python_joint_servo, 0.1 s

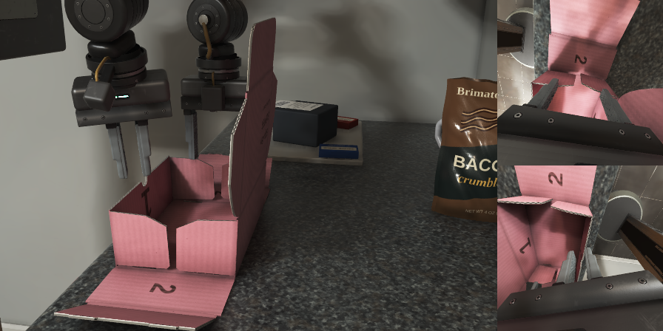R joints 103 19 -113 120 -56 2 67, 423 -82 118, -4 20 -98, -85 -52 -7, 19. L joints 98 14 -111 108 -70 1 101, 466 105 88, 1 -1 -100, 99 15 0, 79. Torso joints 842. Base. Camera 787 -646 333, -32 89 -31, 94 34 0
right.servo_j([1.804, 0.330, -1.978, 2.086, -0.975, 0.043, 1.175])
right.gripper.move(0.019)
left.servo_j([1.706, 0.251, -1.930, 1.890, -1.216, 0.020, 1.768])
left.gripper.move(0.079)
torso.move(0.842)
base.move(0.000, 0.000, 0.000)

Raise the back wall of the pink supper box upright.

right.servo_j([1.866, 0.386, -2.059, 2.068, -1.033, 0.067, 0.732])
right.gripper.move(0.000)
left.servo_j([1.691, 0.248, -1.939, 1.870, -1.210, 0.023, 1.752])
